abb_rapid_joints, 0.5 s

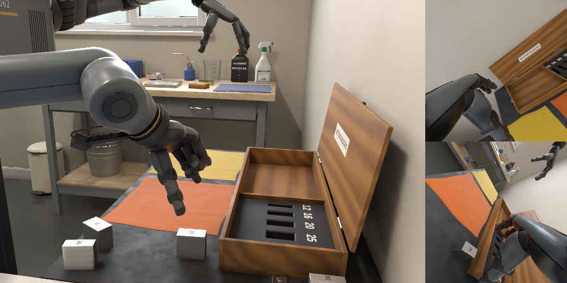R joints 11 66 -17 114 87 -51 -63, 557 -262 122, 42 1 -91, 16 98 9, 71, tips 17 -13 122, 29 105 124, 6 43 75, -13 40 67. L joints 75 90 -63 128 72 -69 63, 563 223 337, 0 0 -100, -100 0 0, 96, tips 17 13 122, 29 -106 123, 6 -107 125, -18 -107 121. Torso joints 708. Base. Camera 652 -823 368, -10 96 -27, 99 11 1
T_ROB_R: MoveAbsJ [10.8,65.8,-17.3,114.1,87.2,-50.7,-62.9], vmax, fine, tool0;
T_ROB_R: g_MoveTo 70.6;
T_ROB_R: Set_thumb [16.9,-12.9,121.9];
T_ROB_R: Set_index [29.0,105.0,123.5];
T_ROB_R: Set_middle [5.6,43.5,75.4];
T_ROB_R: Set_ring [-13.1,40.0,66.7];
T_ROB_L: MoveAbsJ [74.5,89.7,-62.6,128.4,71.6,-69.2,62.9], vmax, fine, tool0;
T_ROB_L: g_MoveTo 96.0;
T_ROB_L: Set_thumb [16.9,12.7,121.9];
T_ROB_L: Set_index [29.1,-106.0,123.5];
T_ROB_L: Set_middle [5.6,-106.9,124.6];
T_ROB_L: Set_ring [-18.0,-107.0,121.0];
Set_torso [708.1];
Set_base [0.0,0.0,0.0];

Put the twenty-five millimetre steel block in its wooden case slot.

T_ROB_R: MoveAbsJ [10.4,64.5,-19.2,112.8,85.5,-49.4,-63.7], vmax, fine, tool0;
T_ROB_R: g_MoveTo 54.5;
T_ROB_R: Set_thumb [16.9,-2.5,123.5];
T_ROB_R: Set_index [27.9,88.8,125.2];
T_ROB_R: Set_middle [5.6,43.7,75.9];
T_ROB_R: Set_ring [-13.4,39.8,67.3];
T_ROB_L: MoveAbsJ [74.5,89.6,-62.6,128.4,71.6,-69.3,62.8], vmax, fine, tool0;
